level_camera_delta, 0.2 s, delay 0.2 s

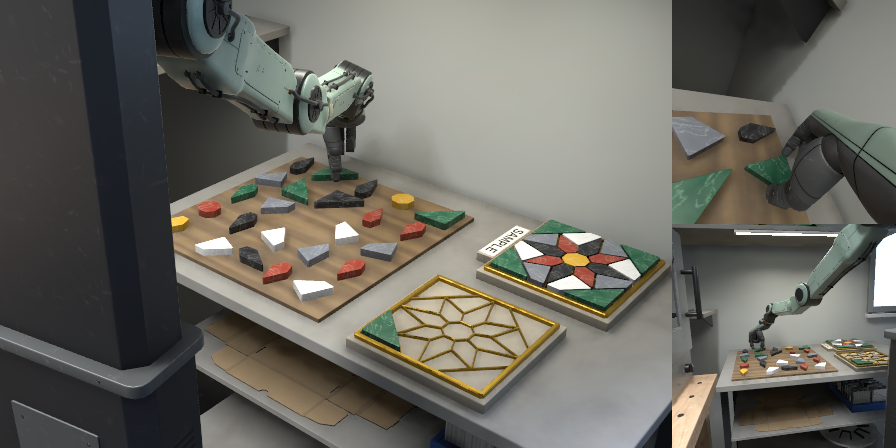R 1 790 1752, 0 100 0, -9 0 100, 32, tips 19 20 149, 20 89 150, 8 52 89, -13 48 80. Base. Camera 821, 0 47 88, 100 -1 0

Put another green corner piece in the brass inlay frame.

R500500500500500500483t500512499i501489498m500500494r500500494
